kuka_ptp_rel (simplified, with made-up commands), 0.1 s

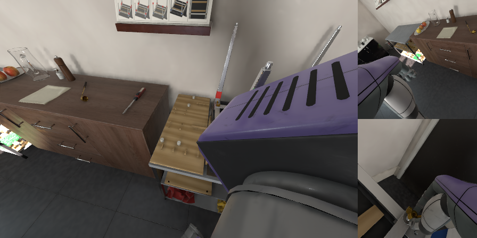R joints -17 1 96 121 18 -99 59, -146 -565 113, 0 0 -100, -75 -66 0, 4, tips 15 33 124, 16 61 126, 7 45 66, -10 42 58. L joints 26 125 38 76 117 -90 8, 435 407 592, 0 0 -100, -100 0 0, 96, tips 15 12 123, 21 -106 124, 4 -106 125, -13 -107 122. Torso joints 394. Base. Head -50 45. Camera 150 -62 533, 45 -54 -71, -77 -64 0

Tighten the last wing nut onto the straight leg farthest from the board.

R: PTP_REL {A1 0.05, A2 -0.07, A3 -0.07, A4 -0.10, A5 -0.07, A6 0.17, A7 -0.01}
R: GRIP(0.0)
